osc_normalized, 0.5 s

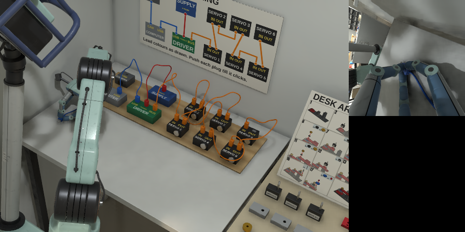R 292 366 9, -79 3 -61, 61 -3 -79, 11, tips 0 -13 144, 12 -3 143, -14 -3 144. Base. Camera -636 -673 1152, 66 40 -64, 56 -83 5

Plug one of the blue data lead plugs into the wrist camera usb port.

[0.000, 0.000, 0.000, 0.000, 0.000, 0.000, 0.58, 0.000, 0.010, -0.005, -0.002, 0.009, 0.004, -0.004, 0.012, 0.016, 0.000, 0.000, 0.000]
